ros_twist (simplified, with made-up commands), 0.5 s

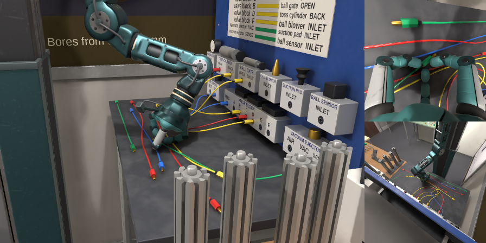R 217 -47 6, -24 47 -85, 57 78 26, 20, tips 0 -18 135, 17 10 137, -14 8 134. Base. Camera 55 -895 375, 25 91 -34, 97 -26 1

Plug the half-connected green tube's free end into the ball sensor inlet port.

twist: {linear: {x: 0.008, y: 0.005, z: 0.008}, angular: {x: 0.01, y: 0.01, z: 0.00}}
gripper: {position: 0.044}
thumb: {thumb_x: 0.000, thumb_y: -0.014, thumb_z: 0.001}
index: {index_x: 0.004, index_y: 0.003, index_z: 0.000}
middle: {middle_x: -0.016, middle_y: 0.009, middle_z: 0.002}
cmd_vel: {linear: {x: 0.000, y: 0.000}, angular: {z: 0.000}}
